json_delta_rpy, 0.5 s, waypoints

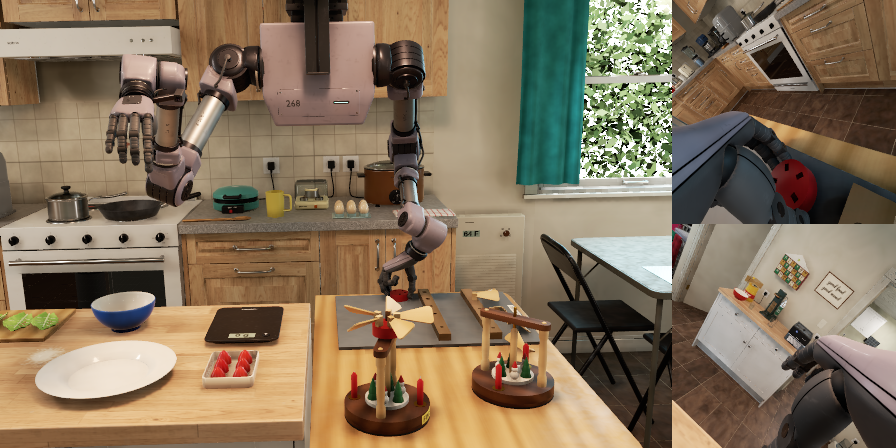R 549 -320 1351, 25 4 -97, 95 16 26, 96, tips 15 -12 123, 26 105 124, 5 106 125, -16 106 122, -40 102 103. L -41 216 888, 0 0 -100, 52 85 0, 50, tips 15 -11 125, 23 -76 126, 5 -76 126, -11 -40 66, -27 -38 59. Base. Camera 1737 12 1485, -98 1 -21, 2 100 -2

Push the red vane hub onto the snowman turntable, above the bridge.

{"left": {"position": {"x": -0.2, "y": -0.1, "z": 22.5}, "grip": 0.34, "thumb": {"thumb_x": 1.0, "thumb_y": -20.8, "thumb_z": -3.1}, "index": {"index_x": -1.1, "index_y": 9.2, "index_z": -2.1}, "middle": {"middle_x": 0.0, "middle_y": 10.2, "middle_z": -3.9}, "ring": {"ring_x": 0.0, "ring_y": 0.0, "ring_z": -3.0}, "little": {"little_x": 0.0, "little_y": 0.0, "little_z": -3.0}}, "base": {"forward": 0.1, "left": -0.1, "turn_left": 0.0}}
